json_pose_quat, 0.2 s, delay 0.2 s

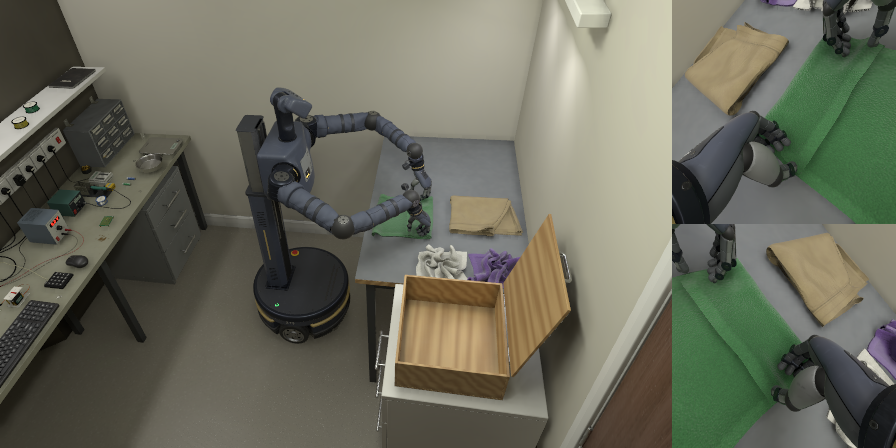R 613 -134 28, -34 0 -94, 86 41 -31, 26, tips 15 27 124, 21 67 125, 4 67 125, -13 67 121, -27 69 110. L 604 95 29, -34 0 -94, -86 40 31, 25, tips 15 -26 125, 21 -67 126, 4 -66 125, -13 -67 121, -28 -70 109. Base. Camera 672 -1756 1517, -18 72 -67, 98 19 -7
{"right": {"position": [0.613, -0.134, 0.028], "rotation": [0.145, -0.536, -0.826, 0.095], "gripper": 0.026, "thumb": [0.015, 0.027, 0.124], "index": [0.021, 0.067, 0.125], "middle": [0.004, 0.067, 0.125], "ring": [-0.013, 0.067, 0.121], "little": [-0.027, 0.069, 0.110]}, "left": {"position": [0.604, 0.095, 0.029], "rotation": [0.147, 0.538, -0.825, -0.094], "gripper": 0.025, "thumb": [0.015, -0.026, 0.125], "index": [0.021, -0.067, 0.126], "middle": [0.004, -0.066, 0.125], "ring": [-0.013, -0.067, 0.121], "little": [-0.028, -0.070, 0.109]}, "base": [0.000, 0.000, 0.000]}

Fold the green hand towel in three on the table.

{"right": {"position": [0.607, -0.134, 0.031], "rotation": [0.135, -0.537, -0.829, 0.085], "gripper": 0.039, "thumb": [0.015, 0.020, 0.124], "index": [0.021, 0.073, 0.125], "middle": [0.005, 0.077, 0.125], "ring": [-0.012, 0.076, 0.122], "little": [-0.027, 0.076, 0.110]}, "left": {"position": [0.597, 0.095, 0.031], "rotation": [0.134, 0.540, -0.826, -0.088], "gripper": 0.038, "thumb": [0.015, -0.020, 0.125], "index": [0.021, -0.073, 0.126], "middle": [0.003, -0.076, 0.126], "ring": [-0.013, -0.074, 0.121], "little": [-0.028, -0.076, 0.109]}}
